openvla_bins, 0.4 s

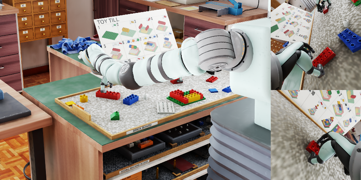R 180 -40 2002, -1 93 37, -40 -34 85, 17, tips 14 18 91, 14 58 91, 5 37 60. L -112 3 1833, -1 93 38, -35 35 -87, 29, tips 13 -11 91, 13 -69 91, 5 -36 62. Camera 723, 1 -93 -37

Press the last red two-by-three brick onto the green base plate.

129 113 121 128 128 128 4 128 130 127 128 127 128 128 128 125 128 128 128 128 128 128 93 128 128 128 128 128 128 128 128 128
